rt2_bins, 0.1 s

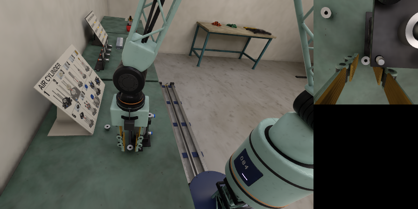R 652 -117 883, 0 0 -100, -100 9 0, 44. Camera 660 254 1433, -19 -74 -64, -98 14 12

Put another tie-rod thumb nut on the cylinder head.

0 128 128 128 128 128 128 232
